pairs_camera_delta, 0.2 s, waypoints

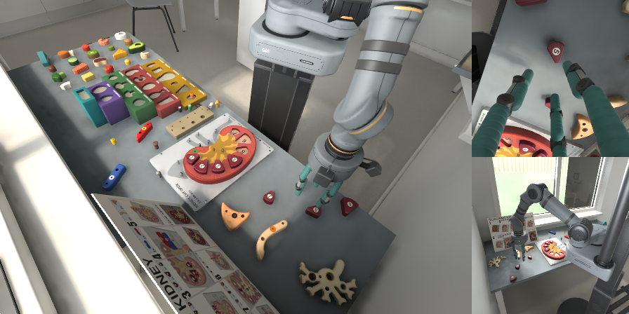R 208 98 657, -4 59 81, 45 73 -51, 56. Base. Camera 653, 4 -60 -80

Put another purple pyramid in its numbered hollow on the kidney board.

position x=+23 y=+22 z=+4 rotation rx=-0.4 ry=+0.4 rz=+0.1 | base forward=+0 left=+0 turn_left=+0.0
